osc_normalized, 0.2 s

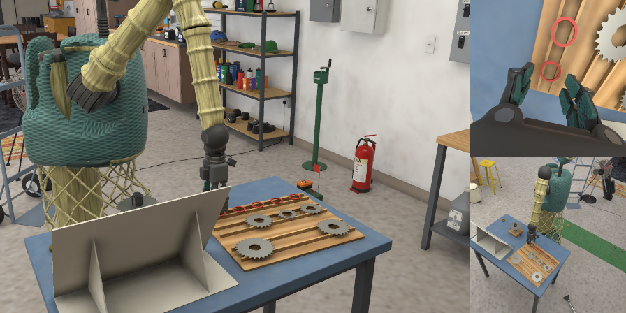R 557 -432 62, 0 0 -100, 55 -84 0, 58. Base. Camera 772 -1743 716, -11 93 -35, 99 12 1

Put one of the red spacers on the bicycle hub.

[0.026, 0.017, -0.060, 0.000, 0.000, 0.000, -0.03, 0.000, 0.000, 0.000]
